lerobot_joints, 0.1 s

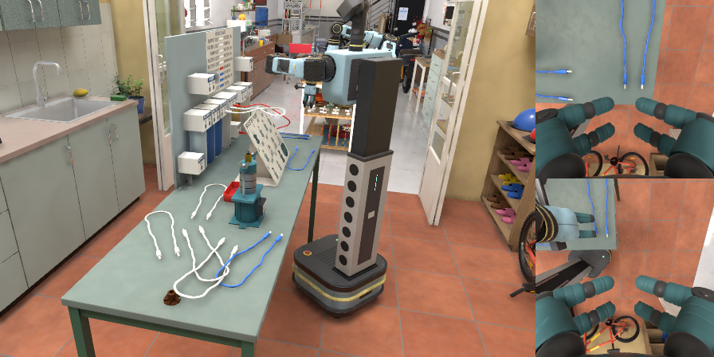R joints 116 59 -93 112 109 -100 105, 421 -222 385, 4 3 -100, 65 -76 0, 22, tips 19 -19 109, 19 19 109, -19 19 109, -19 -19 109. L joints 88 7 -98 94 86 -84 -142, 399 -50 183, 3 4 -100, 66 -75 -1, 22, tips 19 19 109, 19 -19 109, -19 -20 109, -19 19 109. Torso joints 791. Base. Camera -1257 1494 722, 73 -56 -40, -60 -80 3
{"right_j1.pos": 116.0, "right_j2.pos": 58.6, "right_j3.pos": -92.9, "right_j4.pos": 112.2, "right_j5.pos": 109.3, "right_j6.pos": -99.8, "right_j7.pos": 105.0, "right_grip.pos": 20, "right_thumb_x.pos": 18.6, "right_thumb_y.pos": -18.9, "right_thumb_z.pos": 108.8, "right_index_x.pos": 18.6, "right_index_y.pos": 19.2, "right_index_z.pos": 109.0, "right_middle_x.pos": -18.6, "right_middle_y.pos": 19.1, "right_middle_z.pos": 108.9, "right_ring_x.pos": -18.6, "right_ring_y.pos": -19.3, "right_ring_z.pos": 109.0, "left_j1.pos": 88.2, "left_j2.pos": 6.9, "left_j3.pos": -97.8, "left_j4.pos": 93.7, "left_j5.pos": 85.5, "left_j6.pos": -84.3, "left_j7.pos": -141.6, "left_grip.pos": 20, "left_thumb_x.pos": 18.5, "left_thumb_y.pos": 19.0, "left_thumb_z.pos": 108.9, "left_index_x.pos": 18.6, "left_index_y.pos": -19.4, "left_index_z.pos": 109.1, "left_middle_x.pos": -18.6, "left_middle_y.pos": -19.7, "left_middle_z.pos": 109.3, "left_ring_x.pos": -18.6, "left_ring_y.pos": 19.0, "left_ring_z.pos": 109.2, "t1.pos": 791.1, "forward.pos": 0.0, "left.pos": 0.0, "turn_left.pos": 0.0}

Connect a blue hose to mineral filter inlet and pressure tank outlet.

{"right_j1.pos": 116.1, "right_j2.pos": 58.7, "right_j3.pos": -92.9, "right_j4.pos": 112.2, "right_j5.pos": 109.4, "right_j6.pos": -99.8, "right_j7.pos": 105.0, "right_grip.pos": 20, "right_thumb_x.pos": 18.6, "right_thumb_y.pos": -19.2, "right_thumb_z.pos": 108.8, "right_index_x.pos": 18.6, "right_index_y.pos": 19.6, "right_index_z.pos": 108.9, "right_middle_x.pos": -18.6, "right_middle_y.pos": 19.0, "right_middle_z.pos": 108.9, "right_ring_x.pos": -18.6, "right_ring_y.pos": -19.7, "right_ring_z.pos": 109.3, "left_j1.pos": 83.3, "left_j2.pos": 5.7, "left_j3.pos": -103.7, "left_j4.pos": 90.7, "left_j5.pos": 80.6, "left_j6.pos": -77.5, "left_j7.pos": -142.2, "left_grip.pos": 20, "left_thumb_x.pos": 18.5, "left_thumb_y.pos": 18.8, "left_thumb_z.pos": 108.9, "left_index_x.pos": 18.6, "left_index_y.pos": -20.0, "left_index_z.pos": 109.7, "left_middle_x.pos": -18.6, "left_middle_y.pos": -20.1, "left_middle_z.pos": 109.6, "left_ring_x.pos": -18.6, "left_ring_y.pos": 18.9, "left_ring_z.pos": 109.2, "t1.pos": 790.9, "forward.pos": -0.1, "left.pos": 0.2, "turn_left.pos": 0.0}
